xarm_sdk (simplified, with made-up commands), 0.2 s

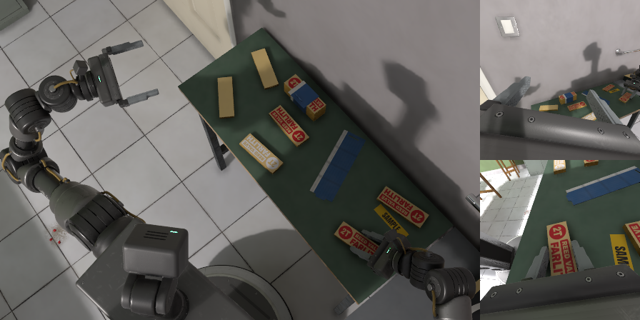R 473 -191 24, -3 77 -64, 100 4 0, 44. L 402 426 379, 86 -51 -7, -51 -81 -30, 110. Base. Camera 123 -219 1400, 22 29 -93, 65 -76 -9
right.set_servo_cartesian([472.6, -191.1, 24.4, -179.7, -50.1, 92.1])
right.set_gripper_position(343)
left.set_servo_cartesian([402.1, 426.1, 378.9, -103.0, -71.8, -108.4])
left.set_gripper_position(850)
base.move(0.0, 0.0, 0.0)

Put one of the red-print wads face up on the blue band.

right.set_servo_cartesian([476.7, -184.6, 43.3, -179.7, -50.1, 92.6])
right.set_gripper_position(297)
left.set_servo_cartesian([401.9, 426.4, 378.9, -102.9, -71.8, -108.5])
base.move(0.1, 0.0, 0.0)
